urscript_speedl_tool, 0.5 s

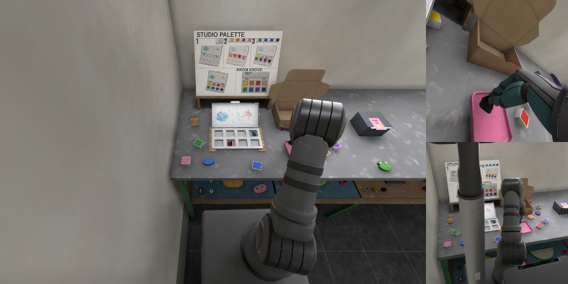R 385 676 508, -1 100 0, 62 1 78, 0, tips 12 33 105, 17 43 106, 3 44 105. Base. Head -1 54. Camera 732, 0 81 59, 100 0 0

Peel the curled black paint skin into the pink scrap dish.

speedl(in_tool([-0.008, 0.004, 0.011, 0.00, 0.00, 0.02]), a=5)
rq_move(255)
set_thumb([0.000, 0.000, 0.000])
set_index([0.000, 0.000, 0.000])
set_middle([0.000, 0.000, 0.000])
set_base([0.000, 0.000, 0.000])
set_head([0.00, 0.00])
